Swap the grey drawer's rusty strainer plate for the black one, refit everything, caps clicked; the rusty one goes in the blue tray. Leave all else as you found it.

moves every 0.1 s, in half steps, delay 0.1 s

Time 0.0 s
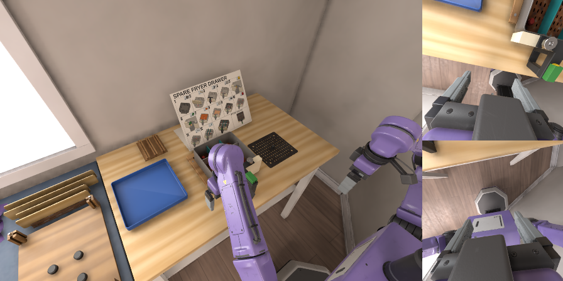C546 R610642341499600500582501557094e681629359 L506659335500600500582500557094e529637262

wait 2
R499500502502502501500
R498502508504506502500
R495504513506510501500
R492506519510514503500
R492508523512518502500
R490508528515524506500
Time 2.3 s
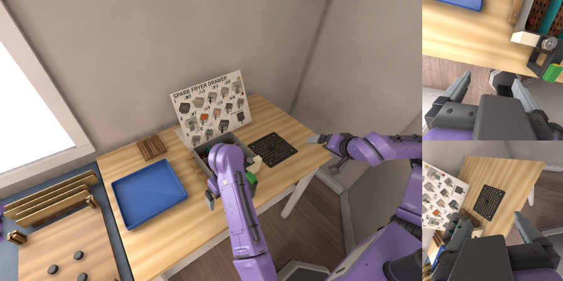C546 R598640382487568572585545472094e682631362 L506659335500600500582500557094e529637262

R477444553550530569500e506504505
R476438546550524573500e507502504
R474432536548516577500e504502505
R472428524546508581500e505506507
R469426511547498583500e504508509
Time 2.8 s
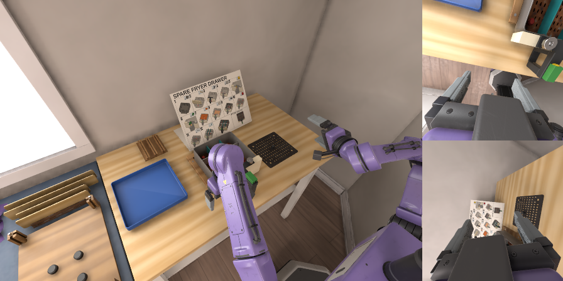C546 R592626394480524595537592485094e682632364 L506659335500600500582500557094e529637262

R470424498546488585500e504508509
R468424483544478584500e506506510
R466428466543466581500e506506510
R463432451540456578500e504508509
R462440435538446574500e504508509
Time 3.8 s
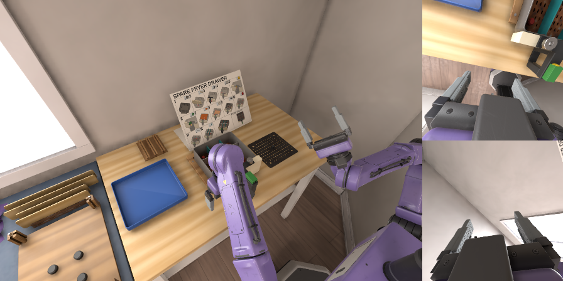C546 R577597371450431552424564513094e685635368 L506659335500600500582500557094e529637262

R518434367628496479500e565512500
R526456399641536472500e574516496
R523482435643562473500e575520494
R514510473642578475500e573524493
R505530516634586473500e569526493
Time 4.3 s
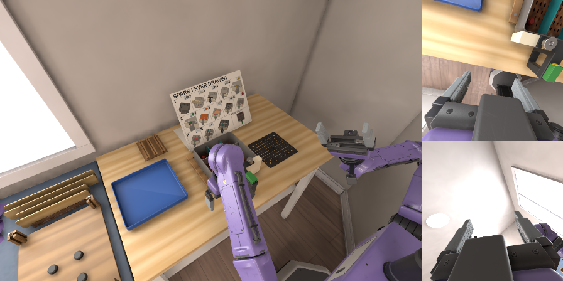C546 R580587347435426484441537572094e700638367 L506659335500600500582500557094e529637262

R496544563618590469500e560524493
R487550606587584460500e547518493
R476560636548572448500e527508492
R467570650508560438500
R467586650474550434500e492486489
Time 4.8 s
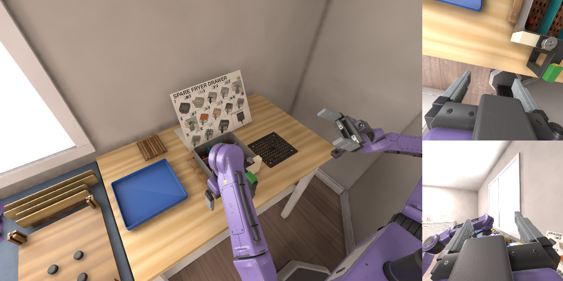C546 R578598365407464491498482598094e709642366 L507659335500600500582500557094e529637262

R476598636453544435500e484480487
R490606617444540434500e480474483
R508608597443536436500
R523606577442534438500
R536604557446530440500
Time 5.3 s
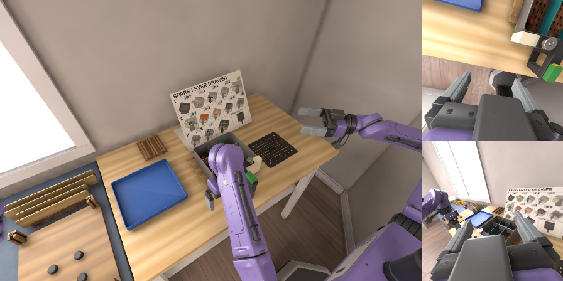C546 R575620392404516525527510596094e705638363 L506659335500600500582500557094e529637262

R547596540449528442500
R555586524453524444500
R561574514456522445500
R566562503459518449500
R568552495463514451500
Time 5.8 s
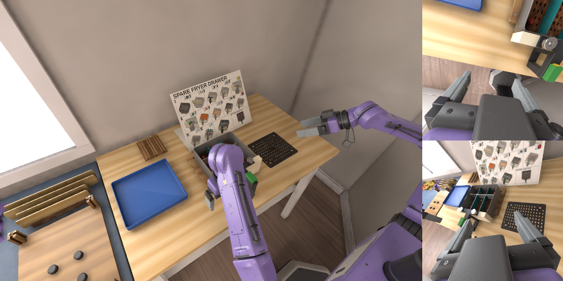C546 R586639400427563527553526581094e701633360 L506659335500600500582500557094e529637262

R569542489466512453500
R569532484470510455500
R568522482473508457500e480490492
R567514481478506461500
R565508484481504463500
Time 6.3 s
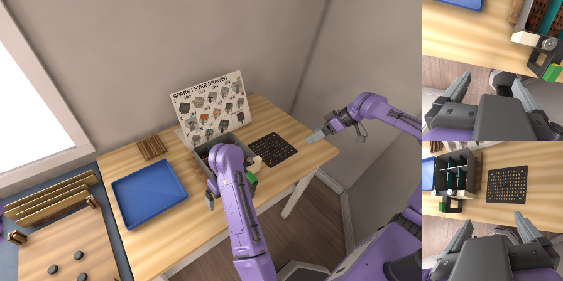C546 R602647397455588514568524569094e697630357 L506659335500600500582500557094e529637262

R562502485484500467500
R558496485485500469500
R554494488488498471500
R549492492492498473500e485492494
R546490495494496477500e486494497
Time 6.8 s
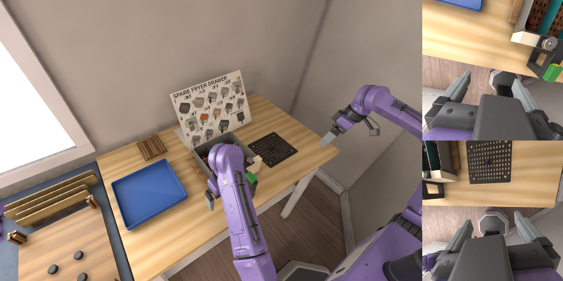C546 R614647394475597504573516566094e694629355 L506659335500600500582500557094e529637262

R540488496495496479500e488496496
R538488497496496482500e488494493
R532488499498496483500e488494493
R530488500499496486500e489494494
R526490502500496487500e491496495
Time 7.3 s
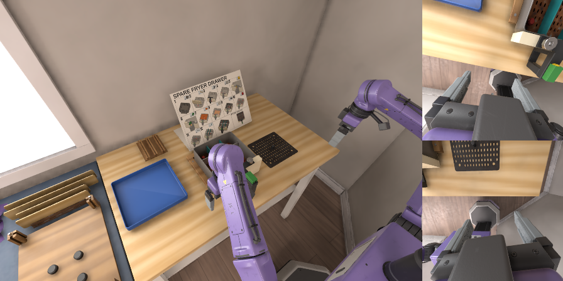C546 R623644393492600500573506568094e692627354 L506659335500600500582500557094e529637262

R521490502501496489500e493496496
R517490502500498491500e493496496
R513492500499498493500
R511494501500498496500
R508496502
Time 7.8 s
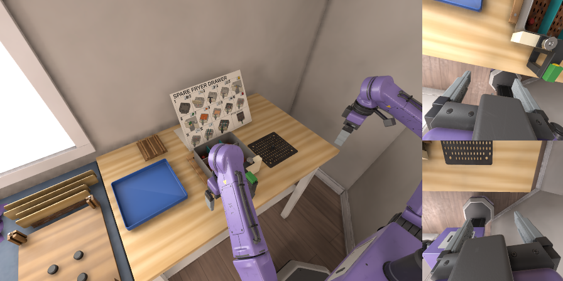C546 R628642394499600500571501570094e690626353 L506659335500600500582500557094e529637262

R505498503501500498500
hold
hold
hold
L500498500
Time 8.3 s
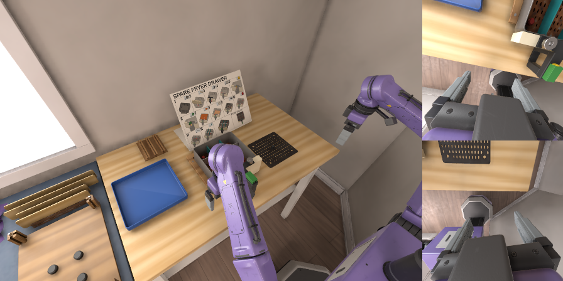C546 R629642394500600500571500570094e690626353 L506659335500600500582500557094e529637262

R501494498 L500492500
R501484498e499486502 L500484500e500484500
R500472500e501472503 L500472500e498472499
R500460500e503460504 L501462498e497460496
R500452500e500454500 L501452498e500452500
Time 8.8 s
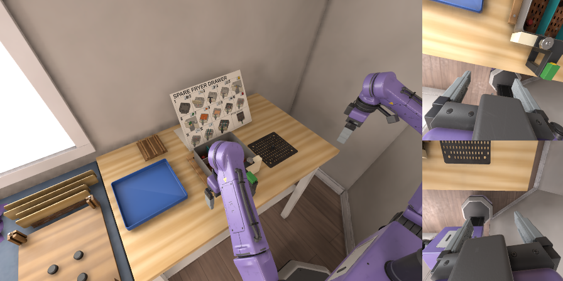C546 R629638394500600500571500570094e690622353 L506654335500600500582500557094e529633262

R500442500e493448496 L500442500e505448503
R500440500e492446494 L500438500e506446505
R500444500e495448497 L500444500e503448504
R500448500e498450499 L500448500e502450501
R500450500e500450500 L500450500e500450500
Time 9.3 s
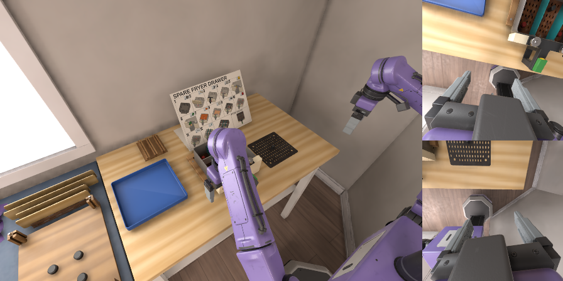C546 R629625394500600500571500570094e689611352 L506642335500600500582500557094e530621262

R500448500e500450500 L502448501e502448501
R501450498e502450501 L502452501e498450499
R501450498e500450500 L500450500e500450500
R500452500e500450500 L500452500e498450499
R500450500e498448499 L500448500e500448500
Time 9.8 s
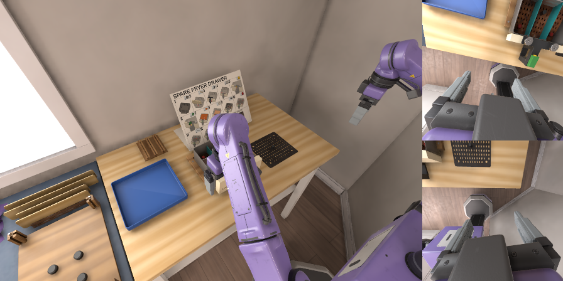C546 R629614394500600500571500570094e689600352 L506631335500600500582500557094e530610263

R500450500e502450501 L500450500e498448499
R500448500e500448500 L500448500e500448500
R500448500e500448500 L500448500e500448500
R500446500e498448499 L500448500e500448500
R500448500e500448500 L500448500e500448500
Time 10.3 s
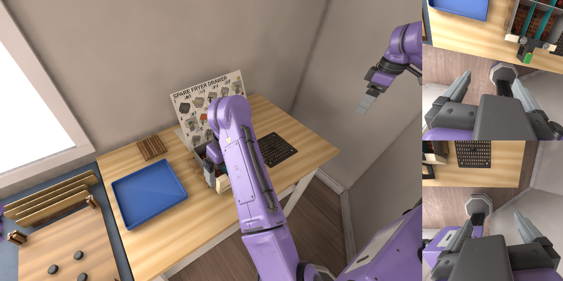C546 R628603394500600500571500570094e689588352 L506619335500600500582500557094e530598263

R500448500e502450501 L501448498e500448500
R500452500e502450501 L501450498e499450497
R500450500e502450501 L500450500e498450499
R500448500e500448500 L500448500e500448500
R500448500e500448500 L500448500e500448500
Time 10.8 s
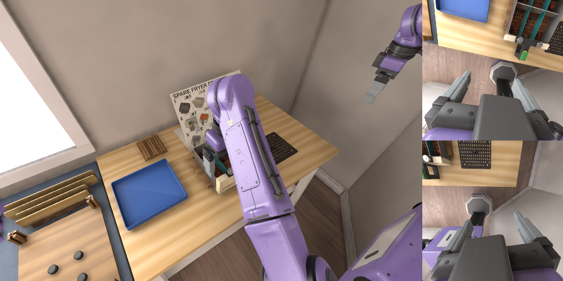C546 R628591394500600500571500570094e689577352 L506608335500600500582500557094e530587263

R500450500e502450501 L500450500e500450500
R501454498e504452502 L500454500e498452499
R500458500e507454504 L500460500e496454495
R500468500e508460506 L500468500e494462495
R500480500e506474505 L500480500e496474495
